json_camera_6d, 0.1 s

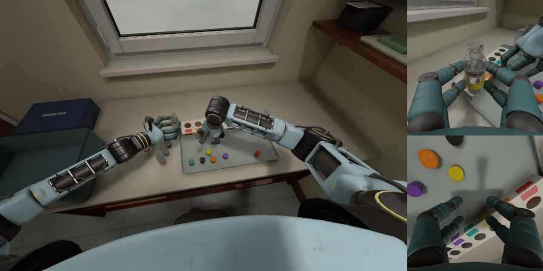R 30 5 638, -6 39 92, -84 -52 16, 36, tips 19 -27 131, 19 26 131, -19 26 131, -19 -26 131. L -124 -50 583, 64 -46 61, 75 55 -37, 25, tips 18 20 130, 19 -21 131, -19 -21 130, -19 21 131. Base. Head -8 56. Camera 603, 0 -56 -83
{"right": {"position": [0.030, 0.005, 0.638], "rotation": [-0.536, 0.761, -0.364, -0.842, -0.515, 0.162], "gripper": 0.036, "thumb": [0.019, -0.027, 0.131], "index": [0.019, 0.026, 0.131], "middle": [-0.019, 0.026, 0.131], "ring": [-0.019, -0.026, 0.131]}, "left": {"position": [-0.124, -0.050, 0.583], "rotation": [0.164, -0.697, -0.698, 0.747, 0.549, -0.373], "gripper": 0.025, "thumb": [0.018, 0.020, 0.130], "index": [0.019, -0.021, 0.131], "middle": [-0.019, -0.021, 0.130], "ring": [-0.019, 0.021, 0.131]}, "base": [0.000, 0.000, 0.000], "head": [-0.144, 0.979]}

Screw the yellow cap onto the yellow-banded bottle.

{"right": {"position": [0.024, 0.032, 0.631], "rotation": [-0.140, 0.843, -0.520, -0.990, -0.132, 0.053], "gripper": 0.037, "thumb": [0.019, -0.027, 0.132], "index": [0.019, 0.026, 0.131], "middle": [-0.019, 0.026, 0.131], "ring": [-0.019, -0.026, 0.131]}, "left": {"position": [-0.124, -0.050, 0.583], "rotation": [0.164, -0.697, -0.698, 0.747, 0.550, -0.374], "gripper": 0.011, "thumb": [0.018, 0.004, 0.124], "index": [0.019, 0.004, 0.119], "middle": [-0.019, 0.003, 0.121], "ring": [-0.019, -0.004, 0.121]}, "base": [0.000, 0.000, 0.000], "head": [-0.144, 0.978]}
